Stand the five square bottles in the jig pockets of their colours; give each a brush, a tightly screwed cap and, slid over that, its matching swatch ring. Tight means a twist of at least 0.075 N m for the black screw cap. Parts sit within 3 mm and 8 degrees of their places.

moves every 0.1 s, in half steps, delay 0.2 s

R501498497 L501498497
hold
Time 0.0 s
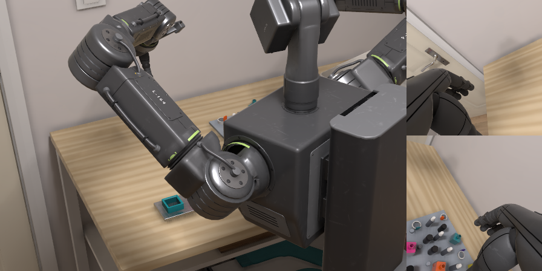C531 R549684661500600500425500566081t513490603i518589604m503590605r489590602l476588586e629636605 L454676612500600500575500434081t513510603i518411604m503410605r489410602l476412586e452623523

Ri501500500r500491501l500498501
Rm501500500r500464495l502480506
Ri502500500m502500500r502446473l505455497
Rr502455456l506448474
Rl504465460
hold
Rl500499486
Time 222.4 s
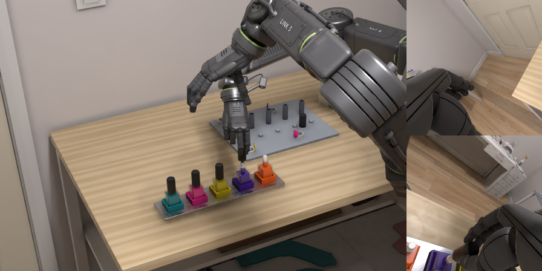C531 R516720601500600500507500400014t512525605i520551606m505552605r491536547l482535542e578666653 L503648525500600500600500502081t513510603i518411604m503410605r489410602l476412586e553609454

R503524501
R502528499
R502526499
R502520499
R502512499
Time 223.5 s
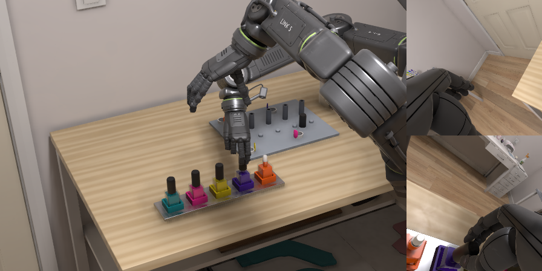C531 R516727602500600500507500400014t512525605i520551606m506552606r491536547l482535542e578670653 L503648525500600500600500502081t513510603i518411604m503410605r489410602l476412586e553609454

R502502499502592499500t502516495
R503502501503624501500
R503502501501632502500e550436533
R503502501498628504500i499491497
R503502498495620503500t503516495e519450507
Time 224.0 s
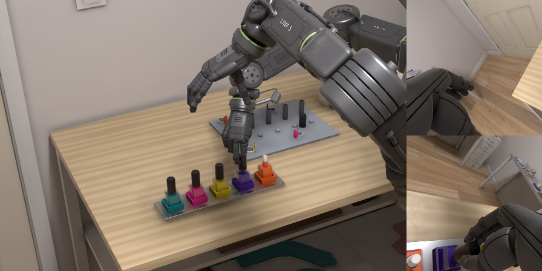C531 R516728602501600502462502408014t512525604i520551605m505552605r491536547l482535542e584666657 L503648525500600500600500502081t513510603i518411604m503410605r489410602l476412586e553609454

R502502496495614503500e510492505
R502502496497622502500
R500500500498636504500
R498500501499646505500e452538471
R497500499500652504500e423508446
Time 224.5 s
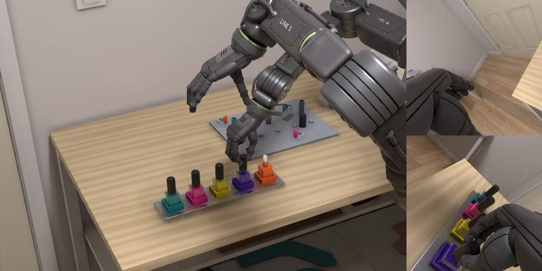C531 R516728601502600501406502466013t511526604i520550605m505552605r491536547l482535542e588659659 L503648525500600500600500502081t513510603i518411604m503410605r489410602l476412586e553609454

R497502499500652504500e397464415
R499502498502644503500t503512497i498493498m500494498e391414390
R499498503504604502500t501504499i499498499m500498499e416410401
R500496504504554502500t500499500i500501500m500501500e455430434
R502498503504484502500t500499500i501502500
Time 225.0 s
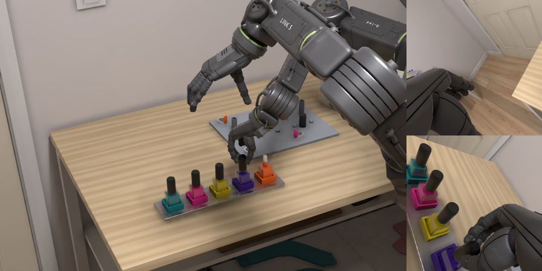C531 R516728601501600498421502562014t512525604i520551605m505552605r491536547l482535542e574657649 L503648525500600500600500502081t513510603i518411604m503410605r489410602l476412586e553609454

R502498503501428502500t500499500i500502500m500502500e535476530
R504500502500388500500t501498500i500503500m500503500
R505500501500372500500t501496500i500506500m500505500r500500501l500499501e575508574
R507502500500366500500t501496500i500505500r500499504l501498502e580518573
R505500501498366501500t501498500r500499503l500499503e569526559
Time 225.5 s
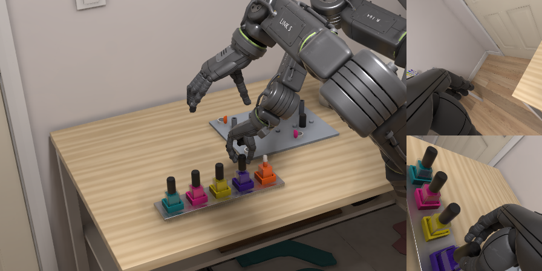C531 R515728602501600500408501540020t512522605i520554605m505555605r491536547l482535542e573647646 L503648525500600500600500502081t513510603i518411604m503410605r489410602l476412586e553609454

R503500501499378503500t501500500r500499506l501498504e550518540
R501498502498394504500t500501500r500499504l500499505
R498498501498406504500r500499504e510494505
R497496502498410504500r500500502e510530513
R496498500498410504500l500500501
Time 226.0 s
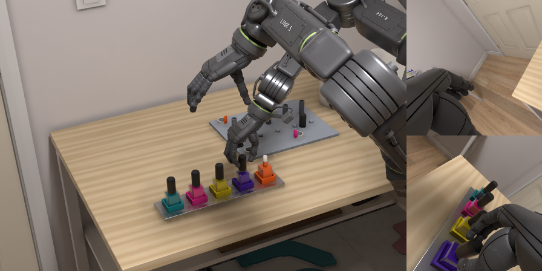C531 R516729602502600501410502457026t513520605i520558605m505558605r492534554l482533548e585650656 L503648525500600500600500502081t513510603i518411604m503410605r489410602l476412586e553609454

R500498500497406502500r500500501
R502500499498392501500
R503498498496386500500
R502498496496410500500
Rt500503500i500497500m500497500
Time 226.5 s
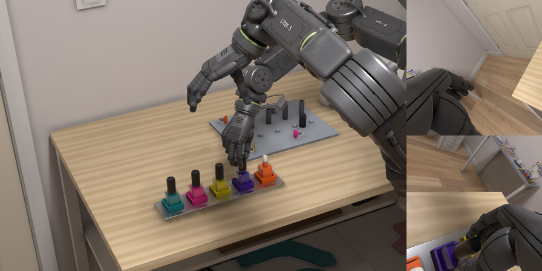C531 R515729602501600502454502411026t513520605i520558605m505558605r492534555l482533549e586660658 L503648525500600500600500502081t513510603i518411604m503410605r489410602l476412586e553609454

Rt500506500i500495500m500495500
R503502498m500495500
Rt500505500i500495500m500495500
Rt500500499i500495500m500495500
Rt500503499i499499499m500499499
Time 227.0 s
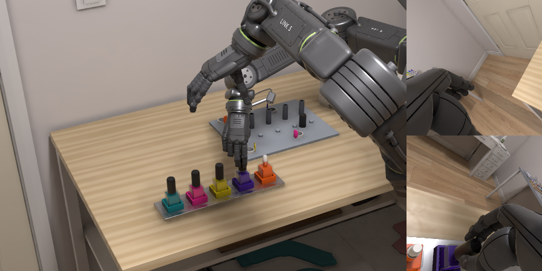C531 R516729602500600499484500401017t512525605i520554605m505554605r492534555l482533549e582667655 L503648525500600500600500502081t513510603i518411604m503410605r489410602l476412586e553609454

Rt501509497i499497498m500497498r500500499
Rt502516496i499496498m500496498r500500497l501500498
Rt502517495i499493498m499494497
Rt501515495
Rt501514496r500500498l501500498
R503500501r500500498
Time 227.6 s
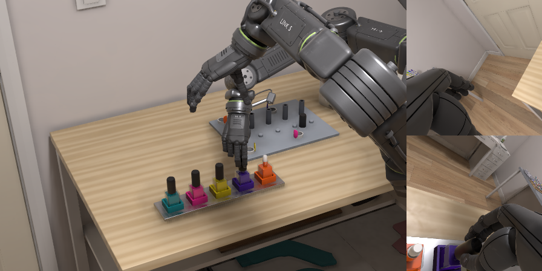C531 R516729602500600500484500401014t513527604i520553605m505553605r492534553l482533548e582667655 L503648525500600500600500502081t513510603i518411604m503410605r489410602l476412586e553609454

Rr500500498l501500498
hold
Rr500500498l500500498
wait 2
R501500502501546502500r500501498l500501499
R501502502503590501500e535454523
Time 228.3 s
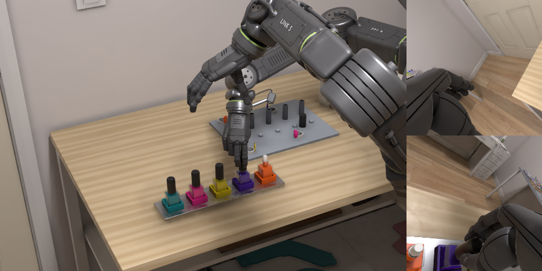C531 R516729602500600500484500401013t512527604i520553605m505553605r492533550l483533545e582667655 L503648525500600500600500502081t513510603i518411604m503410605r489410602l476412586e553609454

R501502502501614502500
R503500501498610501500
R504502500497602502500e513438502
R505502497498602501500e510490505
R505502497498608501500
